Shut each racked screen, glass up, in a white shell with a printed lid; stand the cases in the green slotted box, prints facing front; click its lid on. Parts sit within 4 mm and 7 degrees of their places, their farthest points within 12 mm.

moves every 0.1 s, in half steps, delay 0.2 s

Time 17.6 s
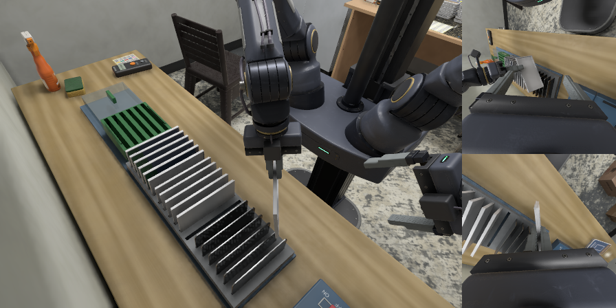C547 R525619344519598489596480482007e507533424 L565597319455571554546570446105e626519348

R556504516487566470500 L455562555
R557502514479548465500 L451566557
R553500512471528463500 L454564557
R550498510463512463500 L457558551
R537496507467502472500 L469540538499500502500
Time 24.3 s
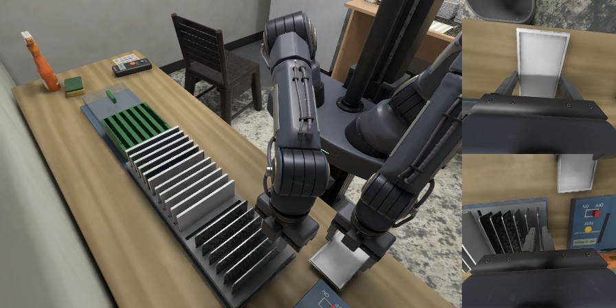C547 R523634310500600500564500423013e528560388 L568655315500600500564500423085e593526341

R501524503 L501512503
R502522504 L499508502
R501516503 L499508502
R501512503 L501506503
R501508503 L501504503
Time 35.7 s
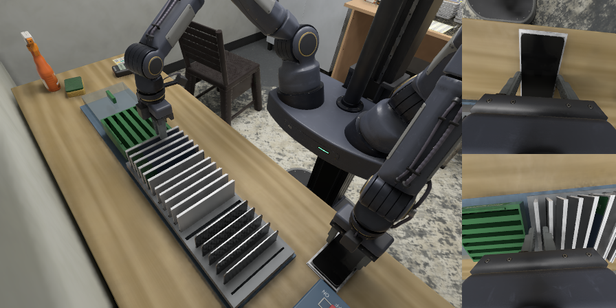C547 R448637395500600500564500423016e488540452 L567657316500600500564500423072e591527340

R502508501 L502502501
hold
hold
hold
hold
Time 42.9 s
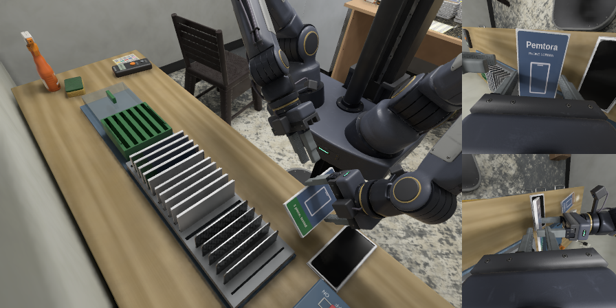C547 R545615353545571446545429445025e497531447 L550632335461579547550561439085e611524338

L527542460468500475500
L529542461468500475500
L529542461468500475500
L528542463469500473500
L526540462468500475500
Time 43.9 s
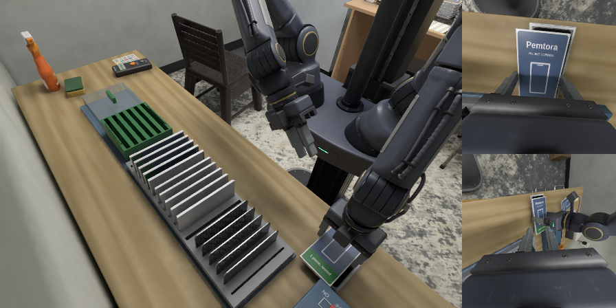C547 R544613354545571446545429445025e498530450 L563653317500600501563501423085e589525344

hold
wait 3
R499500502
hold
hold
hold
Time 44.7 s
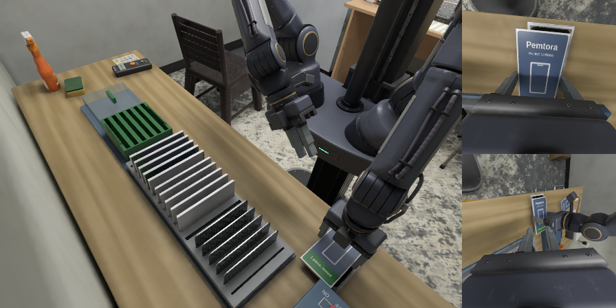C547 R544613354545571446545429445025e498530450 L563653316500600500563500423085e588526345

L511502501498500496500
L518506501494500494500
L521510500495500493500
L517510498497500494500
L512508500
L506508501
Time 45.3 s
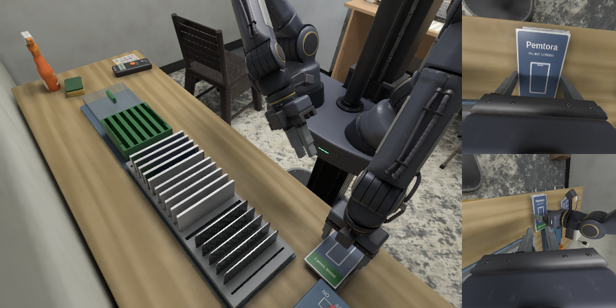C547 R543613354545571446545429445025e498530450 L566655316504600498563496423085e586526346

L505504503
L506502506
L504500505499500502500
L502502504495500504500
L504502500
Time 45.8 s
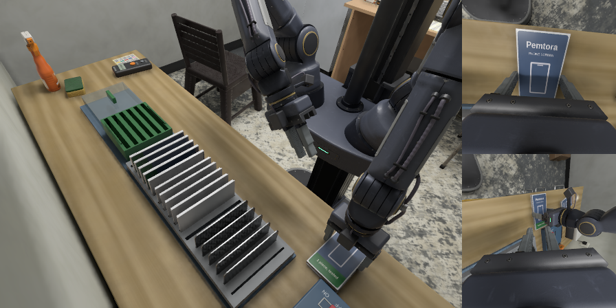C547 R543613354545571446545429445025e498530450 L568657317505600497563495423085e584527345

L505500499499500502500
L505502496505500503500
L501504498508500507500
L500504500506500506500
L502504501
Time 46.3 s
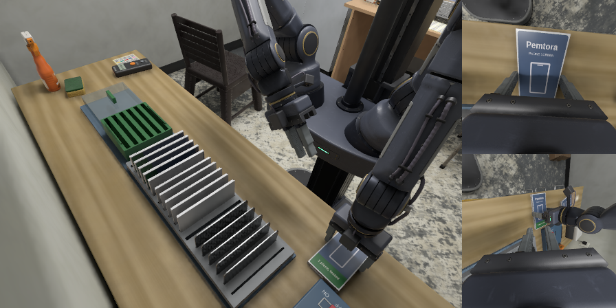C547 R543613354545571446545429445025e498530450 L568658316502600498564497423085e586527344

R501498503
hold
hold
L502506501
L502510501
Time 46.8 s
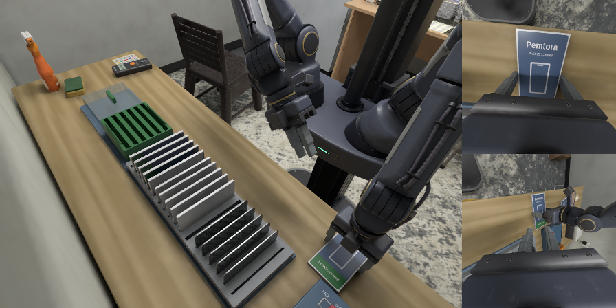C547 R543613354545571446545429445025e498530450 L568658316500600500563500423085e588528341

L502510501
hold
hold
L502496501
L501482503500498500500
L491460511506500506500e528478516
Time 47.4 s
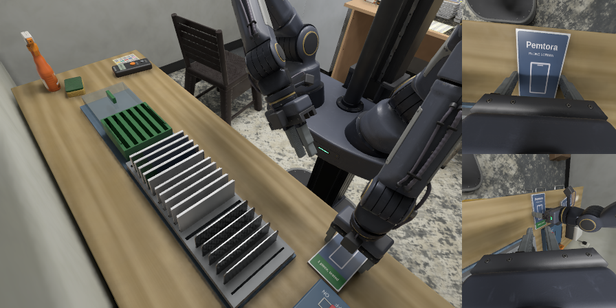C547 R543613354545571446545429445025e497530450 L568658316499600501563501423085e589528340

Re493504501 L482446524515500513500
L471446534525500521500
L469454538530500524500
L467458539530500524500
L464456539531500527500
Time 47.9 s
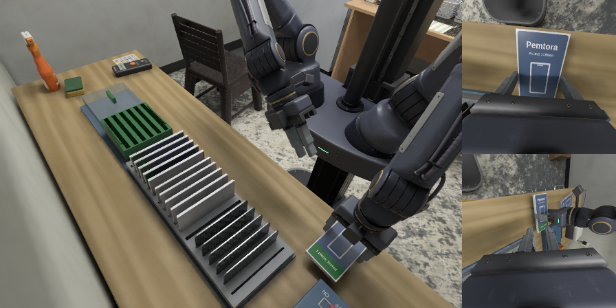C547 R543613354545571446545429445025e497531451 L565649320491599510563513424085e598523342

L466456540531500527500
L467456539532500525500
L467456539532500525500
L464456539530500524500
L464450544528500523500
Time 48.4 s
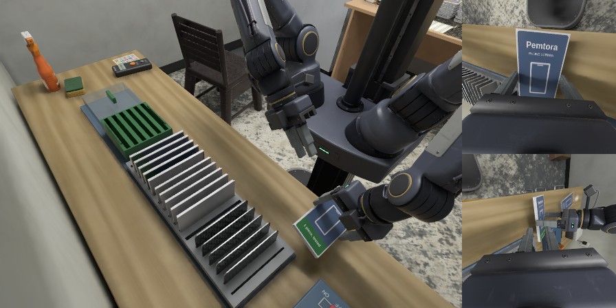C547 R543613354545571446545429445025e497531450 L556638330470588536556547432085e609524339

L464448544523500520500
L473458535514500512500
L483470525506500506500
L492484514
hold
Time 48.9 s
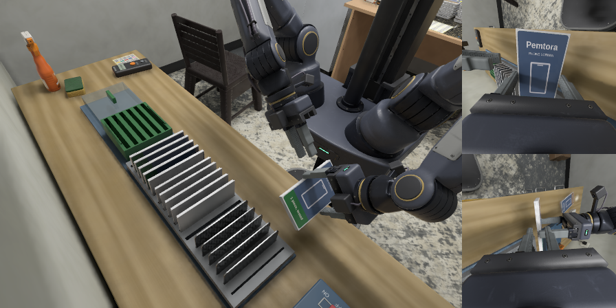C547 R543613354545571446545429445025e497531450 L547627339455572553546570445085e613524338

hold
hold
R507510495499500502500
R513520489501500503500
R518528485
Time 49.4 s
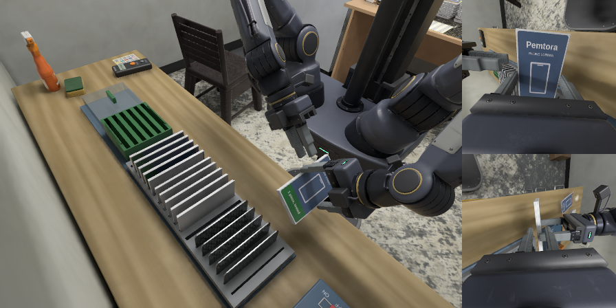C547 R543613354545571446545429445025e497531450 L545625341455571554545571445085e613523339

R517524482
R515520486
R510514490
R507508495
R504504498499500502482
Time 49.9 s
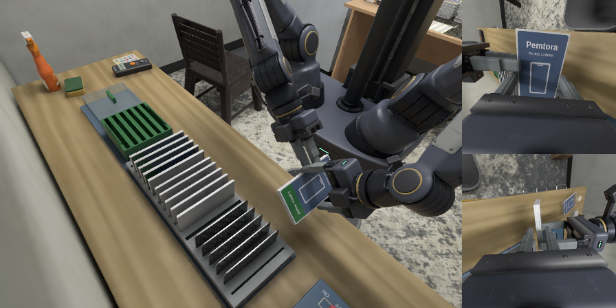C547 R547619350545572446546430445025e497533442 L545625341455571554545570445085e613523339

hold
R501500503500500500500
hold
hold
hold
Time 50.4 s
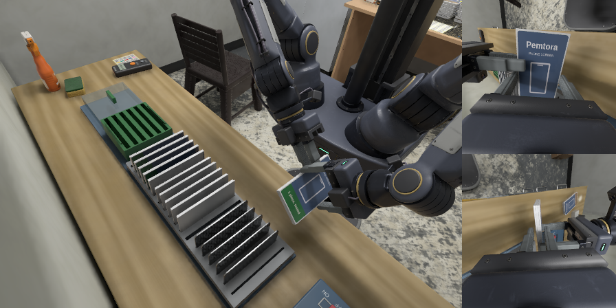C547 R548620349544572446546430445014e497533440 L545625341455571554545570445085e613523339

hold
hold
L499498502500500500518
hold
hold
L502496501
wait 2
R499498502
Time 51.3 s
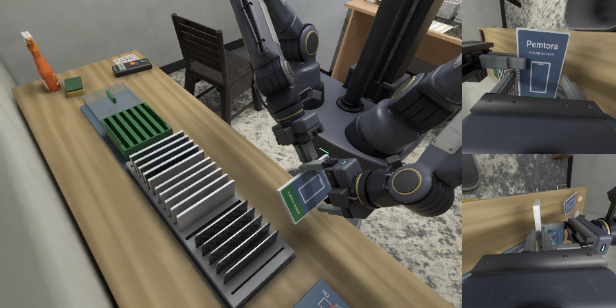C547 R548621349544572446546430445010e497533440 L545625341455571554545571445103e613523339

R493506508 L504494498
R483512518499496502500 L510484490
R458510529501488507500 L518470480
R431502537500480512500 L523464476
R411494544500472516500 L521468480
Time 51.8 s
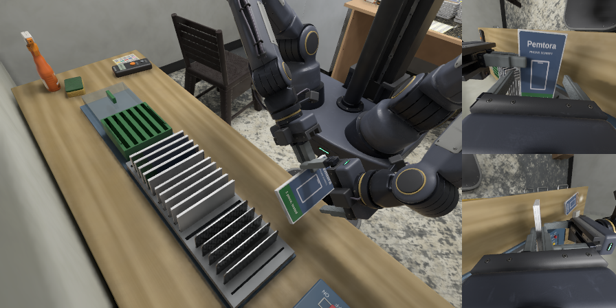C547 R546622351544572447547430446010e496534441 L546623340455571554545571445103e614523340

R402492548502468517500 L515478486
R397488547503468520500 L508488493
R395488546503466520500
R397488547503466520500
R398490546503466520500
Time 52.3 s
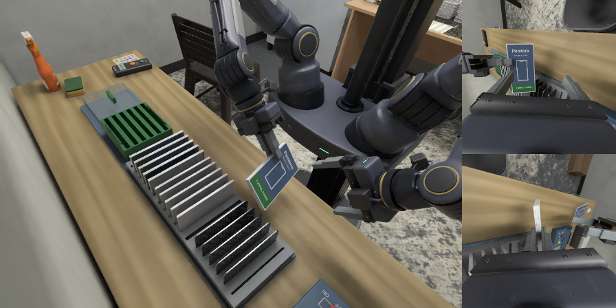C547 R524621361546579458567439458010e489538454 L550617335455571554545570445103e618521343

R398490546501468519500
R395490546503466520500e485516519
R395490546503466520500
R396488545502466522500
R395488546502466522500
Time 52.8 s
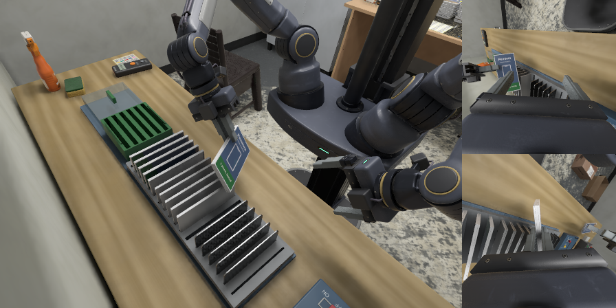C547 R497619373542587473586453481010e486541461 L550617335455571554545571445103e618521343

R396488545503468520500
R395488544501468519500
R397488543501468519500
R394488545503466520500
R394488545503466520500e483526490
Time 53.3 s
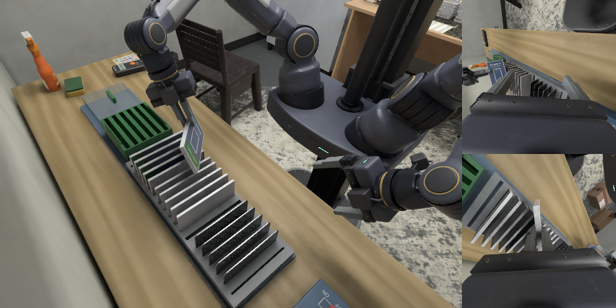C547 R469616384532594486595469508010e483544462 L550617335455571554545571445103e618521343

R393488543502466522500e483528490
R395488544502466522500
R392488544502466522500
R393490543503468520500 L502498501
R397496540501470519500
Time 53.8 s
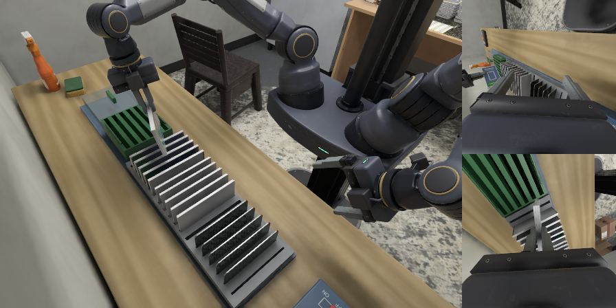C547 R441613396518598495592485536010e479550460 L550617335455571554545571445103e618521343

R396500542502472517500
R401506540501476514500
R414510534500480512500
R435510525500486509500
R460506514501492507500
